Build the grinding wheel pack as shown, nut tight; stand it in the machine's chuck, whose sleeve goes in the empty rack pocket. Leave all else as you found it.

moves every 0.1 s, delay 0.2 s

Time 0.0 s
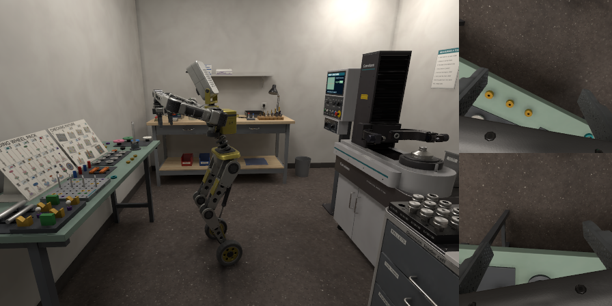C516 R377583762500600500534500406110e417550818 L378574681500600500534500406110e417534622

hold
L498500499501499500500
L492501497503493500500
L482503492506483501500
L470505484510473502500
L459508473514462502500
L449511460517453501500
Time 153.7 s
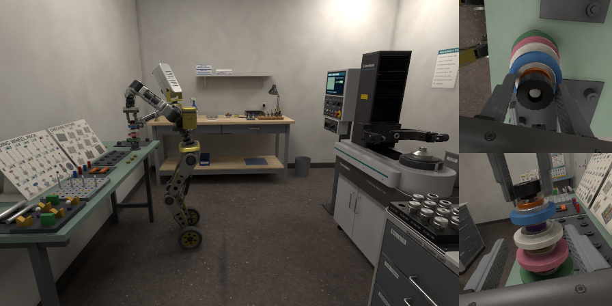C516 R301589763516500401401500484069e338567868 L303579749500600500401500512048e341509689

L500500500500500500490
L500500500500508500490
L500500500500528500490
L500500500500546500500
L500500500500553500500
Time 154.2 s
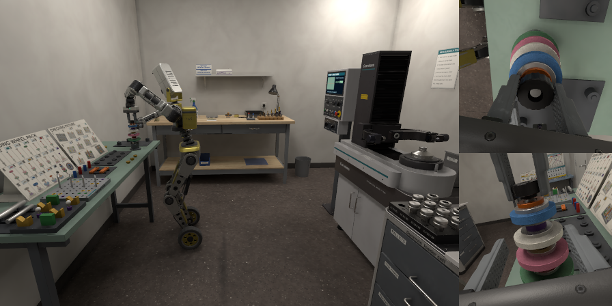C516 R301589763516500401401500484069e338567868 L303579749500600500404500529039e340510689

L500500500500553500500
L500500500500553500500
L500500500500553500500
L500500500500553500500
L500500500500554500500e495510496
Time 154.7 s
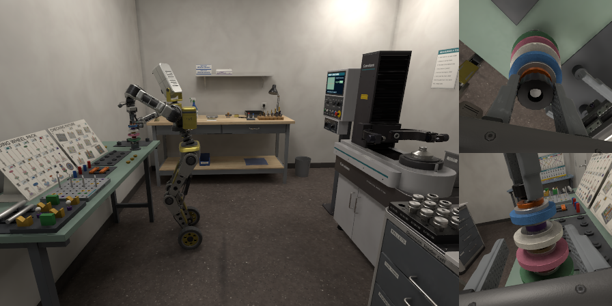C516 R301589763516500401401500484069e338567868 L303579749500600500471500596039e335518685

L500500500500554500500
L500500500500553500500
L500500500500553500500
L500500500500554500500
L500500500500554500500
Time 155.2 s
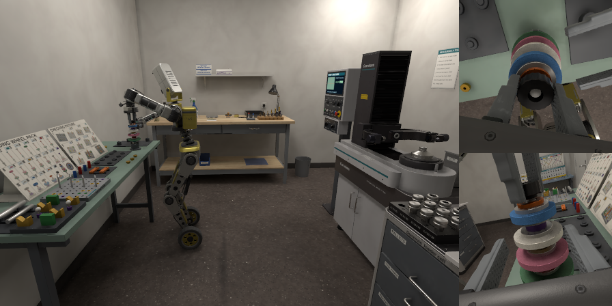C516 R301589763516500401401500484069e338567868 L303579749500600500563500577039e332524683

L500500500500553500500
L500500500500553500500e497507499
L500500500500554500500
L500500500500554500500
L500500500500553500500
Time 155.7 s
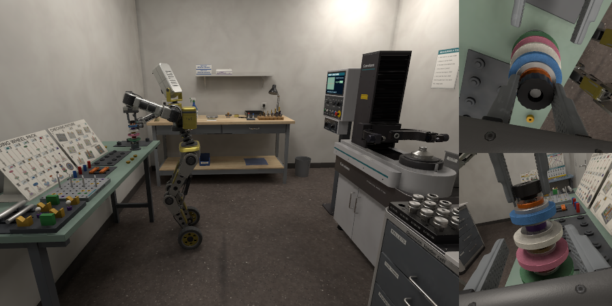C516 R301589763516500401401500484069e338567868 L303579749500600500599500489039e330530682

L500500500500553500500
L500500500500554501500
L500500500500554500500
L500500500500553500500
L500500500500553500500
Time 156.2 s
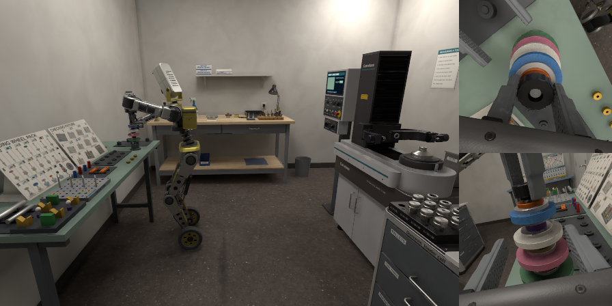C516 R301589763516500401401500484069e338567868 L303579749500600500555500416039e328535682

L500500500500554500500e499504500
L500500500500554500500
L500500500500553500500
L500500500500553500500
L500500500500545500500
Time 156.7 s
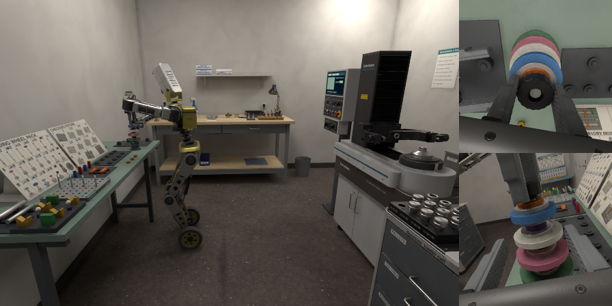C516 R301589763516500401401500484069e338567868 L303579749500600500452500412039e327538682

L500500500500525500500
L500500500500508500500
hold
hold
hold
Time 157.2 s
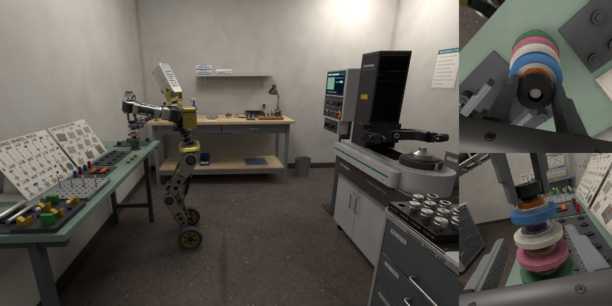C516 R301589763516500401401500484069e338567868 L303579749500600500420500439039e326540683

hold
hold
L500501500
hold
hold
L500501500500500500514
L500501500500500500509
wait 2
L500500500500492500500
L500500500500472500500
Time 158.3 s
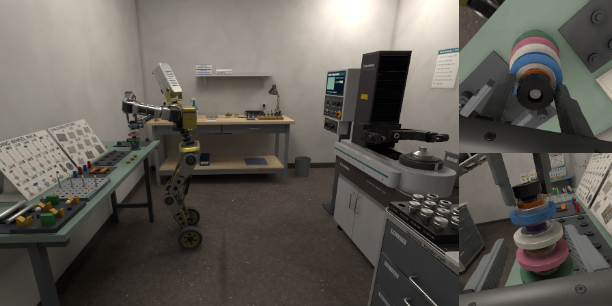C516 R301589763516500401401500484069e338567868 L303580749500600500420500440048e326540683

L500500500500455500500
L500499500500448500500
L500500500500446500500
L500500500500446500500e503491498
L500500500501447500500
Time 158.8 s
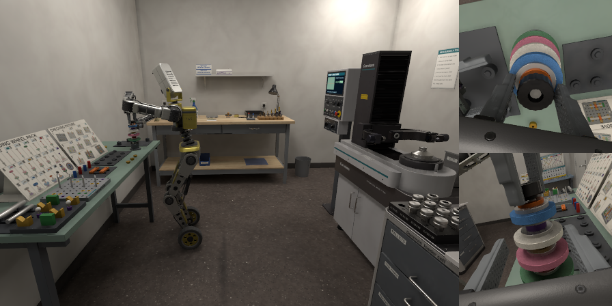C516 R301589763516500401401500484069e338567868 L303580749500600500494500400048e327538682

L500500500501447500500
L500500500500447500500
L500500499500446500500
L500500500500446500500
L500500500500447500500e504489500
